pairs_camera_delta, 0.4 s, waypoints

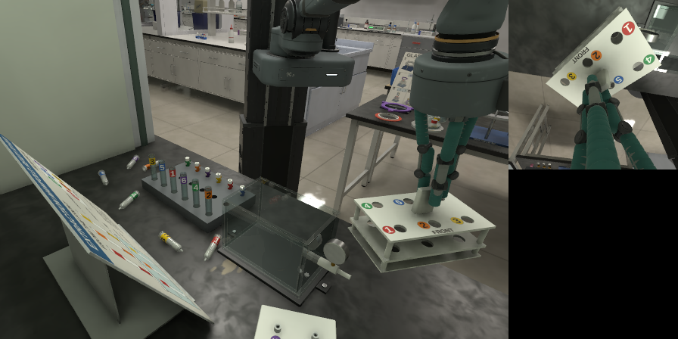R 274 34 471, 12 86 50, -97 21 -12, 15. Camera 485, 5 -88 -48

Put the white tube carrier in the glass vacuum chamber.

position x=-36 y=-31 z=+5 rotation rx=+1.3 ry=-22.5 rz=-12.5 grip=-14
